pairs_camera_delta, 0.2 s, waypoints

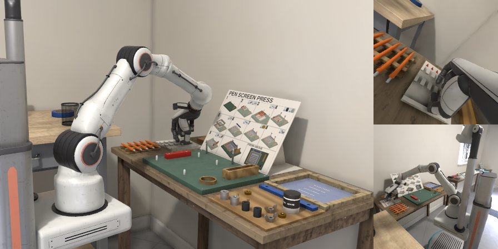R -29 89 1843, -4 97 23, -45 -22 86, 17, tips 24 39 155, 25 93 156, 9 62 105, -14 57 94, -30 56 85. Base. Camera 455, 3 -98 -20

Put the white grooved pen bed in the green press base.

position x=-1 y=-1 z=-1 rotation rx=+0.5 ry=-0.3 rz=-0.2 grip=-10 thumb thumb_x=+0 thumb_y=+6 thumb_z=+0 index index_x=+0 index_y=-8 index_z=+0 middle middle_x=+0 middle_y=+0 middle_z=+0 ring ring_x=+0 ring_y=+0 ring_z=+0 little little_x=+1 little_y=+0 little_z=+0 | base forward=+0 left=+0 turn_left=+0.0
